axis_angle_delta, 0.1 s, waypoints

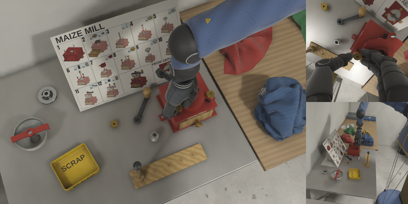R 600 -217 144, 0 1 -100, 35 -94 -1, 22, tips 0 -23 176, 15 20 177, -15 23 177. Base. Camera 249 66 1213, 35 -19 -92, -50 -86 -1

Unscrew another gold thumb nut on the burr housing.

position: 0.1 0.1 0.1; rotation: -0.02 0.01 -1.00 25.0; gripper: 2.3; thumb: 0.0 0.0 0.0; index: 0.0 0.1 0.0; middle: 0.0 0.1 0.0
base: 0.0 0.0 0.0
